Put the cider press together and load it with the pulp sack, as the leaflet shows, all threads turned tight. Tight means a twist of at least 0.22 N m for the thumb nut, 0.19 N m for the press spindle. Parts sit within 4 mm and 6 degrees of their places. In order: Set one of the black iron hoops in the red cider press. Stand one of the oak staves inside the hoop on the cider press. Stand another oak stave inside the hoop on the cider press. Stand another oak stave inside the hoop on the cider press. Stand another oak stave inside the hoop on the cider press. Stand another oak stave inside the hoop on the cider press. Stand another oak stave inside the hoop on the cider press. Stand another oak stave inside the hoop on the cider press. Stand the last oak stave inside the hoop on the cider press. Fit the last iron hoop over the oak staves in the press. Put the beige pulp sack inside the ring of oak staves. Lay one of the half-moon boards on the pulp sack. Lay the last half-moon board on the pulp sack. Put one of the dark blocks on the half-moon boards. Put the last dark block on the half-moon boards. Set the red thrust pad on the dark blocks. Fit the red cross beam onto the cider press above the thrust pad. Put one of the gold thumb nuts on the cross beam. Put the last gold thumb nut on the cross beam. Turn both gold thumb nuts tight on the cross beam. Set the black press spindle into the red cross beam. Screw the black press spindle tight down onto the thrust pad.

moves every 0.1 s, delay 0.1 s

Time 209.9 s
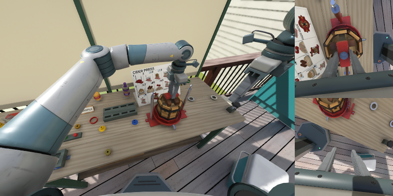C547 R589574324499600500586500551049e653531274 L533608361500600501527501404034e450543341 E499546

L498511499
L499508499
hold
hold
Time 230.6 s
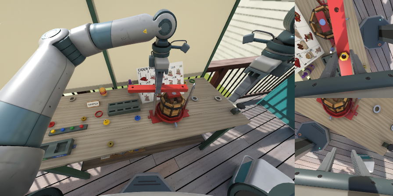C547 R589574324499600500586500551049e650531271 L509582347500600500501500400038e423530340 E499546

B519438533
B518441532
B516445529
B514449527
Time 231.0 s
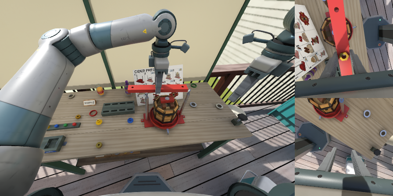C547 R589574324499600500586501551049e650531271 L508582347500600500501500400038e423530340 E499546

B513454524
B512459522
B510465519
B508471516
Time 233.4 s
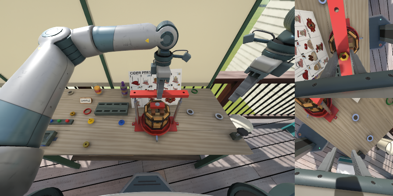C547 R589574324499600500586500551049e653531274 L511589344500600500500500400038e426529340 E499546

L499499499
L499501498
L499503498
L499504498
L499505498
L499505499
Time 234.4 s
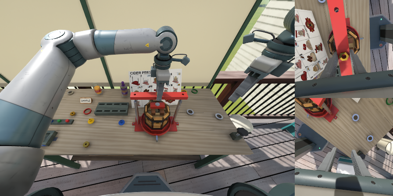C547 R589574324500600500586500551049e653531274 L511593344500600500500500400038e426531340 E499546

L499504498
L499505498
L499505499
L499505499
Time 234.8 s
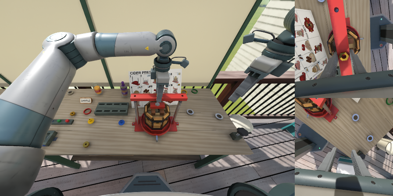C547 R589574324499600500586500551049e653531274 L511595344500600500500500400038e426533341 E499546

L499506499
L499508499
L499498499
hold
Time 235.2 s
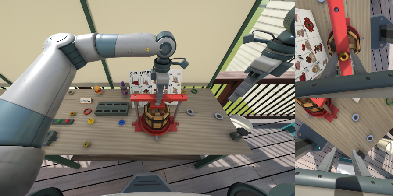C547 R589574324499600500586500551049e653531274 L511596344500600501500501400038e426533341 E499546

hold
hold
hold
hold
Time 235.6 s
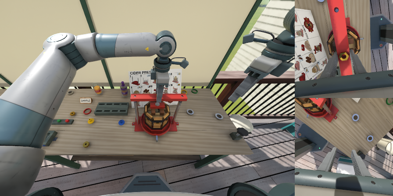C547 R589574324499600500586500551049e653531274 L511596344500600500500500400038e426533341 E499546

hold
L498497498
L498497498500499499500
L498499498
L498501498
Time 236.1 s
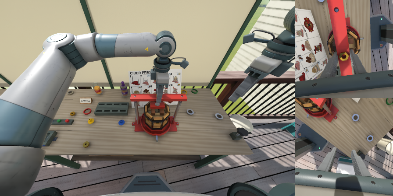C547 R589574324499600500586500551049e653531274 L510596344500600500500500400038e426533341 E499546

L499503498
L499504498
L499505498
L499506498
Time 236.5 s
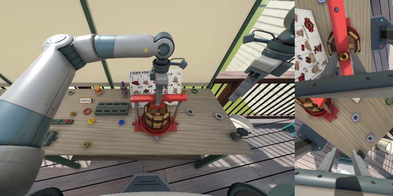C547 R589574324499600500586500551049e653531274 L510597344501600500500500400038e425534341 E499546

L499505498
L499505498
L498504498
L499503499
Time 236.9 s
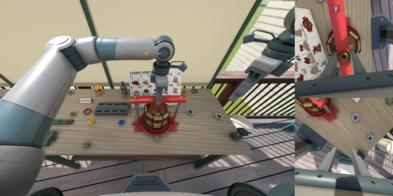C547 R589574324499600500586500551049e653531274 L510599344500600500500500400038e425536341 E499546

L499501499
hold
hold
R506499496500501500500 L499500498500500499516
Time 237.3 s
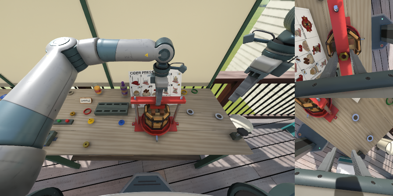C547 R589574324499600500586500551049e653531274 L510601344500600500500500400038e425536341 E499546

R515498493500503500500
R531498488500506500500
R544500483500509499500 L499498499
R550512482500510499500 L499490499
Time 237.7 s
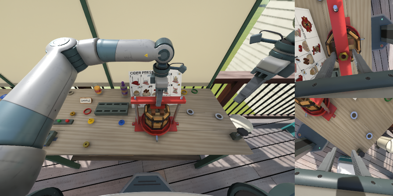C547 R595574322499600500588501548049e655533270 L510601344500600500500500400054e425537341 E499546

R546526483500509499500 L499477499
R532538488 L499457499
R516542492500503499500 L495441498500498500500
R505535496 L480443493500489500500
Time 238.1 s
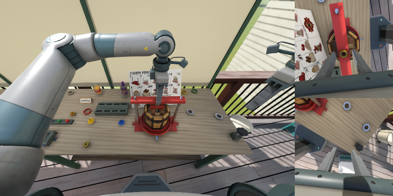C547 R608581318499600500592500540049e659542257 L510595344500600500500500400054e425533341 E499546

R500525498 L460456486500479500500
R498513499 L441481480500468500500
L430501476499462500500
L424515473499458500500e428500479
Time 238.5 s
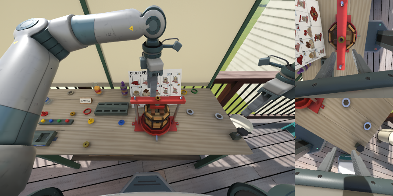C547 R609591317500600500592500539049e660546253 L501580341501600501518500402054e415524337 E499546

L423521472499457500500
L423522472499457501500
L423522472499457501500
L422522472499457501500
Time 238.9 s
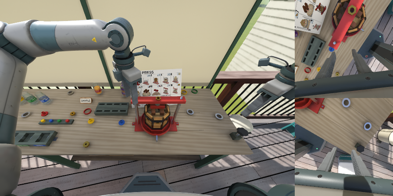C547 R610591317500600500592500539049e661546253 L477586333501600501561500421054e392524330 E499546

L422522472499457500500
R499499499 L422523472499456500500e427515446
L422522472499456500500e429517439
L422522472499457501500e432519433
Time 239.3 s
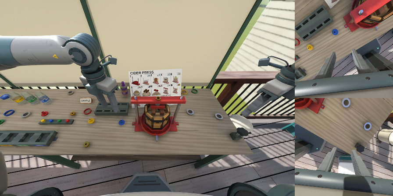C547 R610591317500600500592500539049e661546253 L452593325501600500591499458054e367529316 E499546

L423522472500457501500e436523427
L423522472500457501500e440527420
L423523472499457501503e447527415
L423524473499457501500
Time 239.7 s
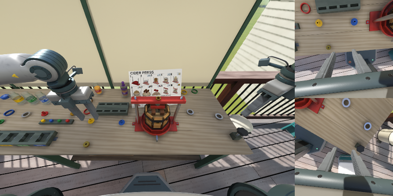C547 R610591317500600500592500539049e661546253 L425601316501600500599499512054e346536293 E499546

L427528474499460501500
L443543479500468501500
L462560485500479501500
L481573492500489501500
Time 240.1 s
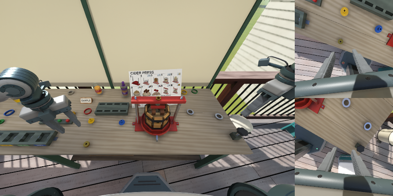C547 R610591317500600500592500539049e661546254 L405610309501600500587499549057e332546264 E499546

L492578496
L498575498
L500567498e502515511
L500551498
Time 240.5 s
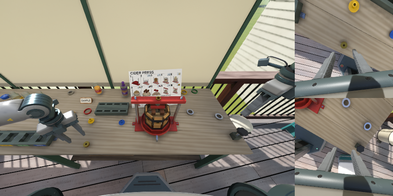C547 R610591318500600500592500539049e661546254 L400637307500600499582500557057e331553260 E499546

L500535498
L500519499
hold
hold
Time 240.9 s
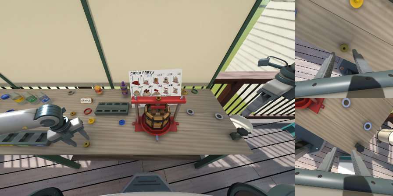C547 R610591317500600500592500539049e661546254 L400648307500600499582500557057e332557263 E499546

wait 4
R499499499 L501499500
hold
hold
hold
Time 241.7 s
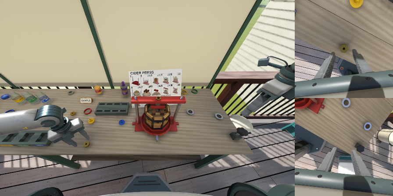C547 R610591317500600500592500539049e661546254 L400649307500600500582500557057e332557263 E499546

hold
L500510499
L500521498
L501532498
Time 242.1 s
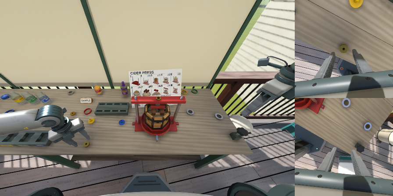C547 R610591317500600500592500539049e661546254 L400650307500600500582500557057e332557263 E499546

L500537499
L500535499
L500528499
L500517499
